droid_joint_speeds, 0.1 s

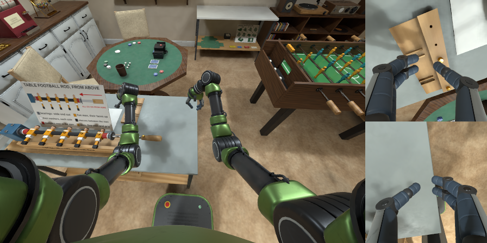R joints -12 39 76 36 -99 116, 672 -38 901, 2 -4 -100, -7 -100 4, 21, tips 0 -20 145, 12 18 146, -12 18 146. L joints 10 29 82 -37 -80 -129, 669 409 854, 8 11 -99, 42 90 13, 26, tips 0 22 145, 12 -22 146, -12 -21 146. Torso joints 548. Base. Camera 107 6 1543, 57 4 -82, 6 -100 0

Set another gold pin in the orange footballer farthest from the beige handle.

[0.00, 0.00, 0.01, 0.00, 0.00, 0.00, 0.83, 0.000, 0.000, 0.000, 0.000, 0.000, 0.000, 0.000, 0.000, 0.000, 0.22, 0.47, -0.78, 0.18, -0.08, 0.33, 0.83, 0.000, -0.016, -0.002, 0.000, 0.000, 0.000, 0.000, 0.000, 0.000, 0.000, 0.000, 0.000, 0.00]
